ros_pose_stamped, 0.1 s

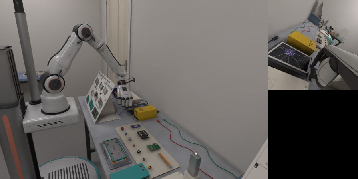R 548 -28 33, 2 -4 -100, -13 -99 4, 0, tips 23 53 154, 26 81 157, 9 64 89, -15 61 79, -31 60 72. Base. Camera 96 -1029 590, 42 84 -33, 90 -44 4
pose: {position: {x: 0.5481, y: -0.0277, z: 0.0326}, orientation: {x: 0.998, y: -0.063, z: 0.009, w: 0.019}}
gripper: {position: 0.0000}
thumb: {thumb_x: 0.0233, thumb_y: 0.0532, thumb_z: 0.1545}
index: {index_x: 0.0257, index_y: 0.0806, index_z: 0.1568}
middle: {middle_x: 0.0094, middle_y: 0.0640, middle_z: 0.0893}
ring: {ring_x: -0.0147, ring_y: 0.0614, ring_z: 0.0795}
little: {little_x: -0.0313, little_y: 0.0597, little_z: 0.0723}
base: {forward: 0.0000, left: 0.0000, turn_left: 0.000}

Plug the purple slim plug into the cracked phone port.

pose: {position: {x: 0.5556, y: -0.0277, z: 0.0333}, orientation: {x: 0.998, y: -0.060, z: 0.011, w: 0.020}}
gripper: {position: 0.0006}
thumb: {thumb_x: 0.0292, thumb_y: 0.0758, thumb_z: 0.1415}
index: {index_x: 0.0308, index_y: 0.0584, index_z: 0.1432}
middle: {middle_x: 0.0094, middle_y: 0.0640, middle_z: 0.0892}
ring: {ring_x: -0.0150, ring_y: 0.0617, ring_z: 0.0791}
little: {little_x: -0.0305, little_y: 0.0596, little_z: 0.0727}
base: {forward: 0.0002, left: 0.0000, turn_left: 0.000}
